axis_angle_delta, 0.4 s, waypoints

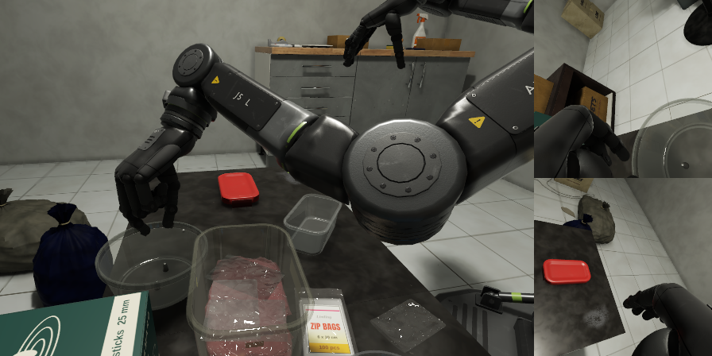R 467 -48 848, 0 0 -100, 100 0 0, 96, tips 15 -12 123, 21 106 124, 4 106 125, -13 107 122, -28 104 102. L 613 456 636, -17 5 -98, -34 -94 1, 8, tips 15 -30 125, 15 -63 125, 6 -44 74, -10 -40 66, -21 -39 60. Camera 272 701 875, 49 -78 -39, -84 -54 2

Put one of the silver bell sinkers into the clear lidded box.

right position: 0.1 -0.2 0.0; rotation: -0.20 0.47 -0.86 0.1
left position: 2.2 -0.1 -3.8; rotation: 0.46 -0.68 -0.57 0.5; thumb: 0.0 -0.1 0.0; index: -0.1 -0.1 0.0; middle: 0.0 0.0 -0.1; ring: 0.0 0.0 0.0; little: 0.0 0.0 0.1
